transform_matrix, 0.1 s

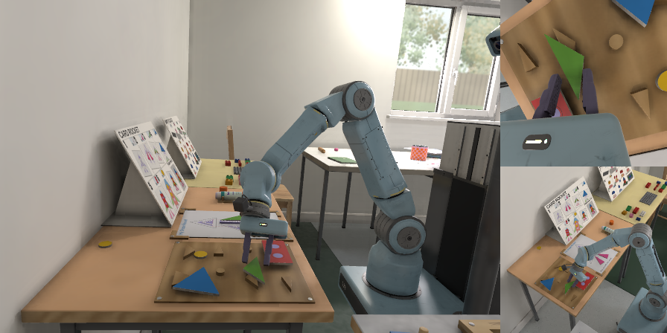R 519 226 24, 14 62 -77, 97 -23 0, 35. Base. Camera 571 870 349, -7 -98 -19, -100 6 6
matrix: 0.179 0.973 0.145 0.519 0.750 -0.230 0.620 0.226 0.637 -0.002 -0.771 0.024; gripper: 0.035
base: 0.000 0.000 0.000

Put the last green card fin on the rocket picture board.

matrix: 0.175 0.973 0.150 0.519 0.747 -0.230 0.624 0.226 0.642 0.003 -0.767 0.024; gripper: 0.018
